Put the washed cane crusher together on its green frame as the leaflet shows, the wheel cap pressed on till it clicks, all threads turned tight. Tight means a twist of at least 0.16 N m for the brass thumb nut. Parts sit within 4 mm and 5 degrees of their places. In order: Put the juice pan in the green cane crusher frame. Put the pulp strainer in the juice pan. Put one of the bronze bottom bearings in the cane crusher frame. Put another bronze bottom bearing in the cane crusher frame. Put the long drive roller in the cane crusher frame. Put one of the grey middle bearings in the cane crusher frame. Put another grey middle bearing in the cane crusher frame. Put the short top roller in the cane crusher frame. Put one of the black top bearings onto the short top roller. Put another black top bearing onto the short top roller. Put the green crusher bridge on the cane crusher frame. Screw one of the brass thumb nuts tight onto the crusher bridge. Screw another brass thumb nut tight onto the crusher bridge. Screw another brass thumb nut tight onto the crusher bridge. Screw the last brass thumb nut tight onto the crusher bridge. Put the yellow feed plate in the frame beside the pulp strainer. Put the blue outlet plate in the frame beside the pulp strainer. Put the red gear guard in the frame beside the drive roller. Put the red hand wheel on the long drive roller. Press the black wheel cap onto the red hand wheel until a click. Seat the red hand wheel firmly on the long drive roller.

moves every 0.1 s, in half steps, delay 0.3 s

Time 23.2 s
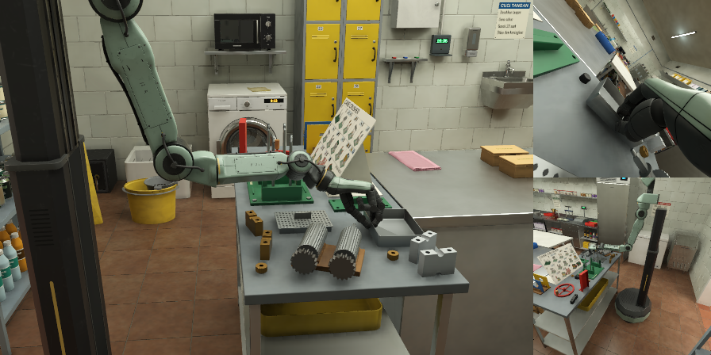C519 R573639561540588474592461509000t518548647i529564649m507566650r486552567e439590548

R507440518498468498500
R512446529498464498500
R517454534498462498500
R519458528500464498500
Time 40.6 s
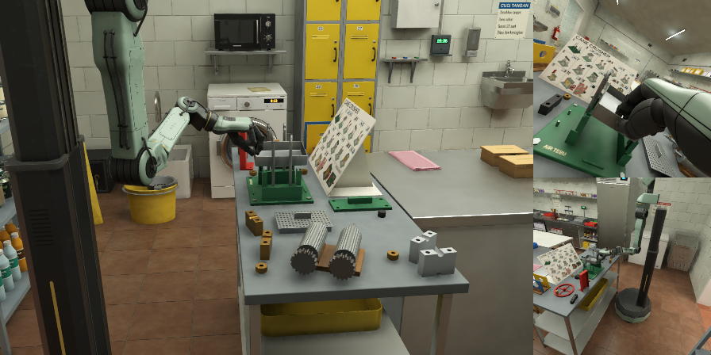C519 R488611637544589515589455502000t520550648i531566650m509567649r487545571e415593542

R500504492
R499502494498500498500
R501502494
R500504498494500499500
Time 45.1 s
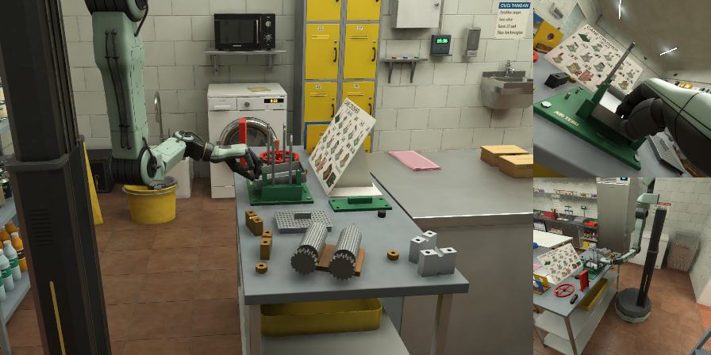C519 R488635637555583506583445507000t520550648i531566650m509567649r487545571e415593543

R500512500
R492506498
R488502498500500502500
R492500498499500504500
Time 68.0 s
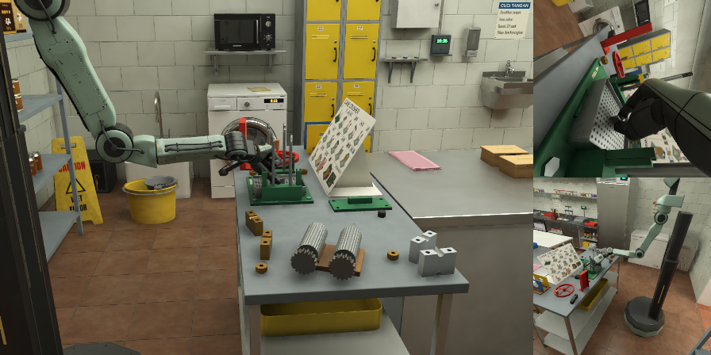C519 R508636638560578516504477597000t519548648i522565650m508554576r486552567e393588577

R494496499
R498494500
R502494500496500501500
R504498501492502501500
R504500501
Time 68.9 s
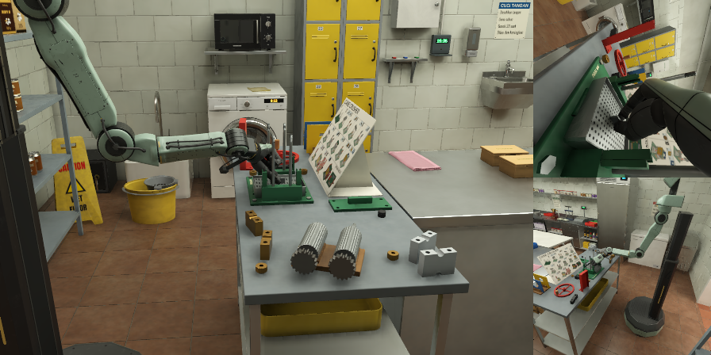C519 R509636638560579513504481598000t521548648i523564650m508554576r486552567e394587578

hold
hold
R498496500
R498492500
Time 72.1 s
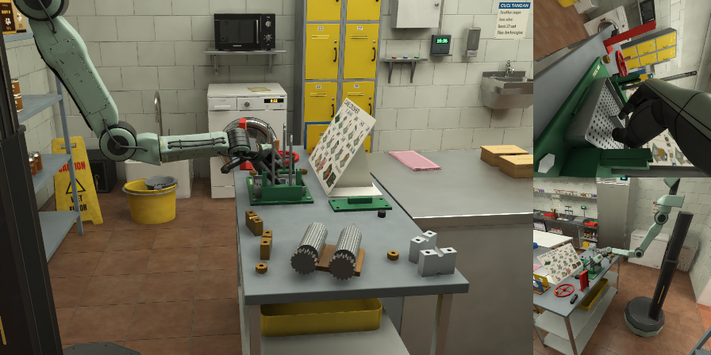C519 R509636638559579513503481598012t519533649i521575650m508553587r487548579e395587578

R463450492t499505500m500499501
R457436491
R456426486
R471420479503506509500
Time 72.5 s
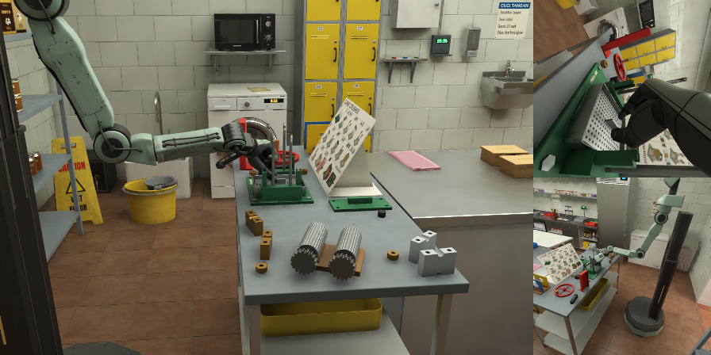C519 R503629637559579514503481598010t520535649i521575650m508553589r487548580e389589577

R491418468508512515500
R504428466509514518500
R510440467507512517500
R509452473506510513500
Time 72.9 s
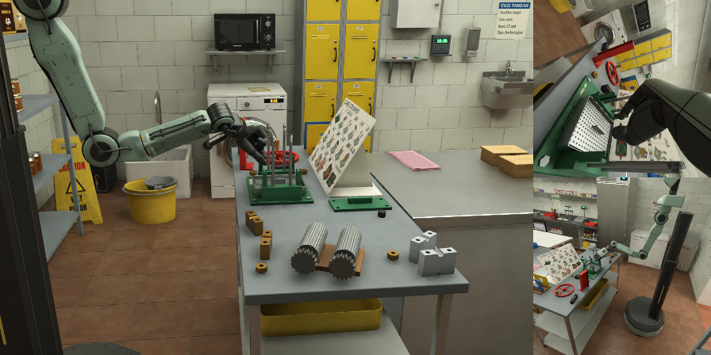C519 R496614633557581513506480598008t519537649i521575650m508552590r487548580e384590575

R505462481505508509500
R502476486503504507500
R504484490501502504500
hold
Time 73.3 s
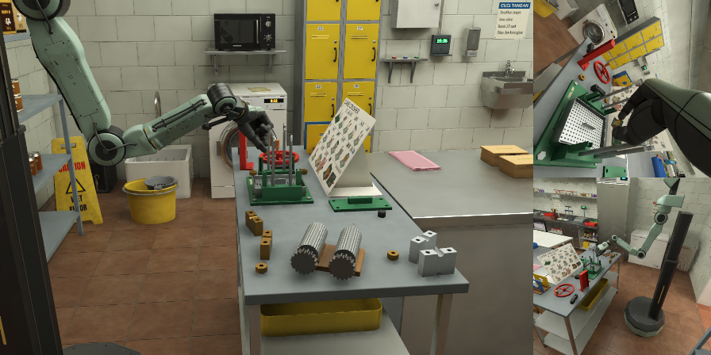C519 R497602626549586513517475595007t519537649i521575650m508552590r487548580e389589574

hold
R500500500
hold
hold
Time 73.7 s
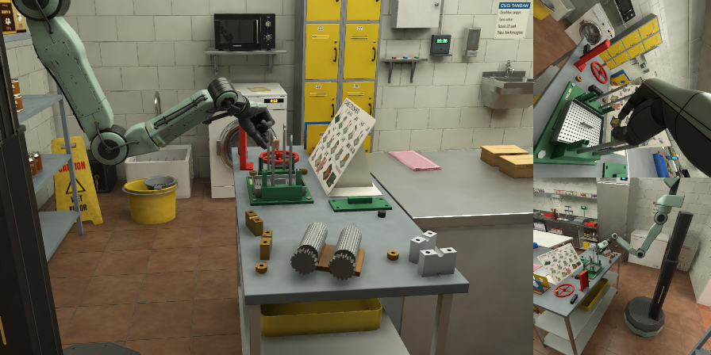C519 R498599625547587513519475595007t519537649i521575650m508552590r487548580e391588574

Rt500495501i500508502m500500505r500500501
Rt500480503i499521503m499502523r500498515
Rt500464501i502534501m498526548r499509544
Rt500460497i505536498m497564551r497553562
Rt500470496i505526497m499560533r498572546
Ri505515497m500539509
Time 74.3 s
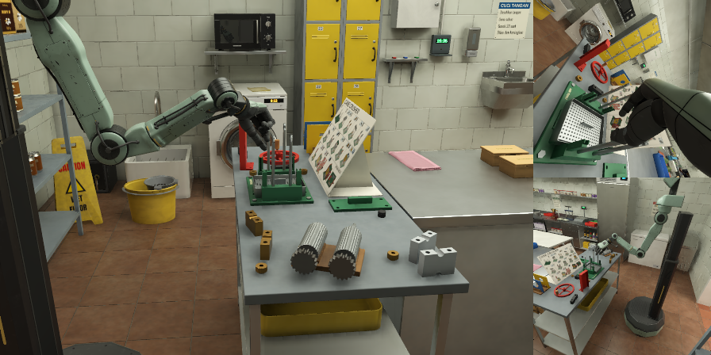C519 R498599625547587513519475595040t519517652i521597653m507557618r486546600e391588574

Rm500519500r500525500
Rr500514498
Rr500509499
Ri500501500
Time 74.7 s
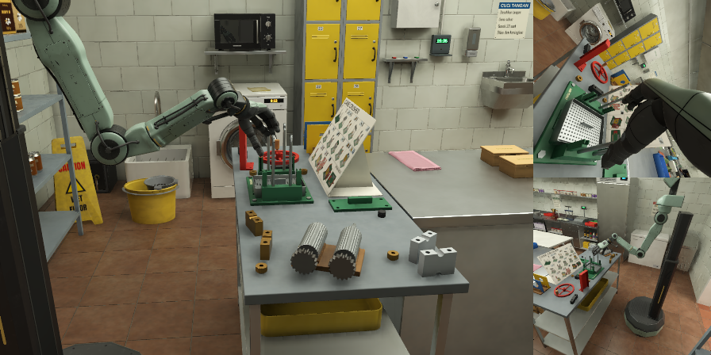C519 R498599625547587513519475595115t519487648i527624650m505619650r484617647e391588574

R498498500t500506501i500498500m500498500r500498500
R496484497500502500500t500509501i500495501m500494500r500493500
R493470493502502502500t500511501i500493500m500491500r500490500
R479462478503506509500t500510500i500494499m500490500r500490500
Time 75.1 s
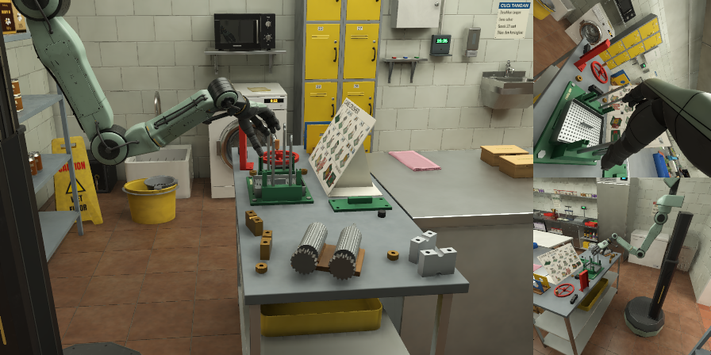C519 R498599625547587513519475595115t519487648i527624649m505625650r484626646e391588574

R462462461504512515500t500510500i500495498m500489500r500490500
R447468444507518521500t500511500i500494499m500489500r500490500
R436476434508520526500t500511500i500492500m500489500r500489500
R437482430509522528500t500511500i500490500m500490500r500489500
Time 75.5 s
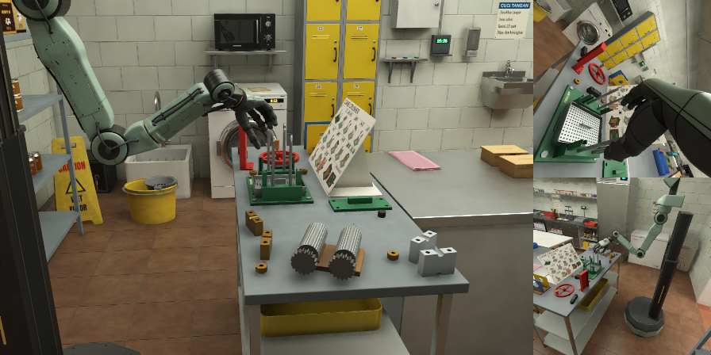C519 R493592620543590513526474593090t519503649i527612650m505612650r484612645e391588573

R441488431509522530500t500510500i500490500m500490500r500489500
R449496432509522530500t500507500i500490500m500490500r500495500
R455504431511522530500t500501500i500495500m500495500r500495500
R465514429511524530500t500502500i500495500m500496500r500496500
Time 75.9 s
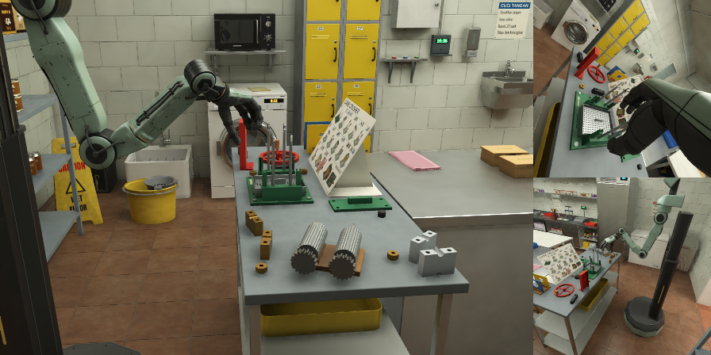C519 R478587605527595514545475586064t519516649i527601650m505599650r484598645e385590569

R478526427511524528500t500499500i500499500m500499500
R498540431513522529500t501507499i500495500m500497500
R513550435513522529500t500501500i500497500m500499500
R528556442514522527500t500505500i500496500m500498500
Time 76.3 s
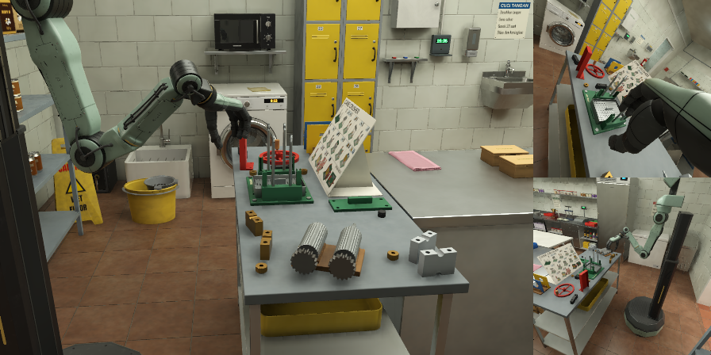C519 R470589592511598519562478576055t519519649i527594650m505593650r484593646e381591566

R537558448512522526500t500498500i501500500m500501500
R545560451512524524500t500498500i500501500
R549564452514524525500
R553570452516524523500
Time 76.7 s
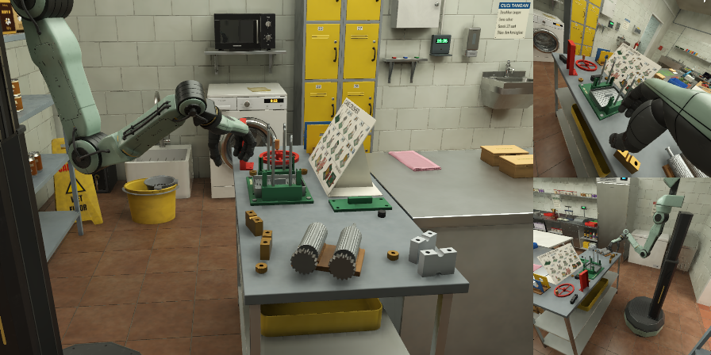C519 R474602578493595531579486560048t520523649i527590650m505591650r484592646e384590562

R554574454515522521500
R547572461511520518500
R538564470510516514500
R526554478505510507500
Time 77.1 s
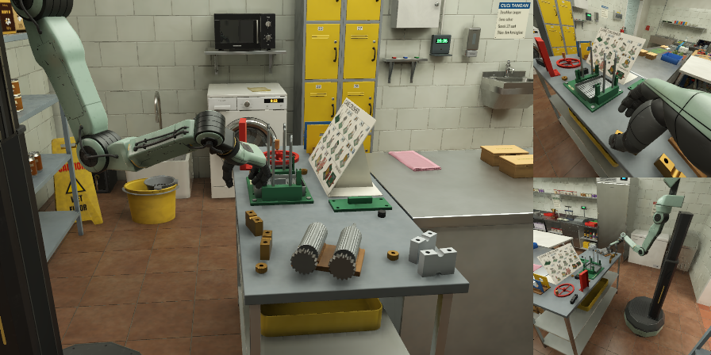C519 R485617568482587545589496544052t520521649i527592650m505592650r484592646e392587556

R516544487502506502500
R509530495
R504518499
R502508500
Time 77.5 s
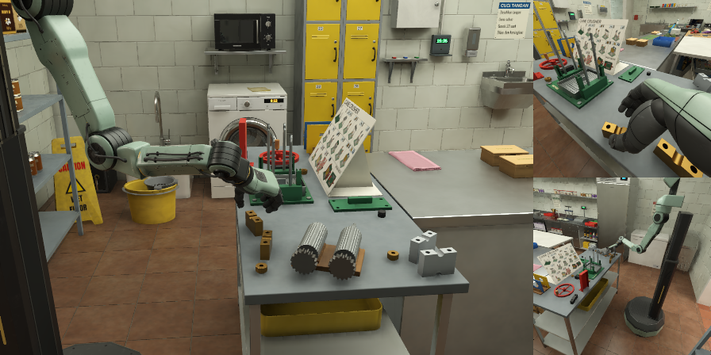C519 R491629563479583552593500537052t520521649i527592650m505592650r484592646e398585553

hold
hold
hold
R499518506t500504500i500496500m500497500r500496500
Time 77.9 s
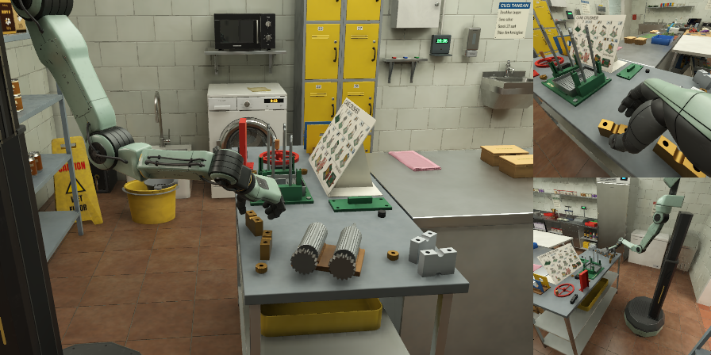C519 R492631563480583551593500537052t520521649i527592650m505592650r484592646e398585553

R498536512498500500500t500505500i500495500m500495500r500495500
R498544510t500505500i500495500r500495500
R499542504t500504500i500495500m500495500r500495500
R500532500t500504500i500495500m500495500r500495500
R500518498t500504500i500495500m500495500r500495500
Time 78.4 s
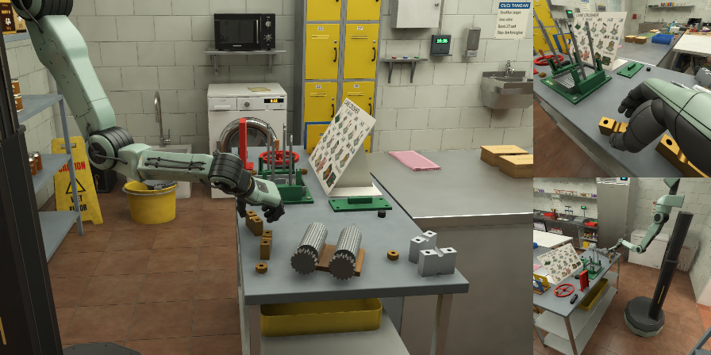C519 R491635564480584551593500537046t520523649i527588650m505589650r484589646e398585553

R500508498t500504500i500495500m500495500r500495500
Rt500504500i500495500m500495500r499495500
Rt500504500i500495500m500495500r499495500
R498502502500500500500t500504500i500495500m500495500r500495500
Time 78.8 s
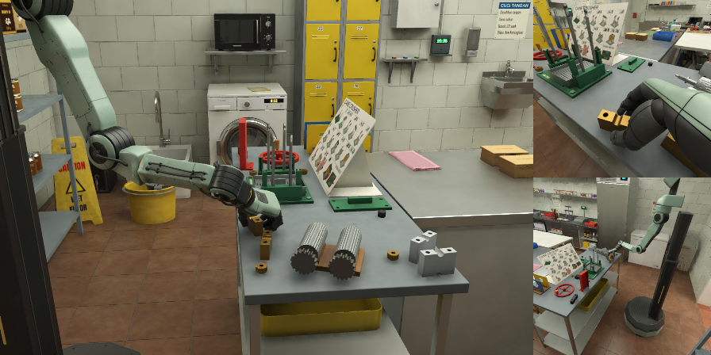C519 R492642565480584551593500537035t520528649i527582650m505583650r484583645e398585553

Rt500505500i500495500m500495500r500495500
Rt499505500i500497500m500495500r500495500
Rt499500500m500499500r500495500
Rt500509497i500494498m500498499r500499500
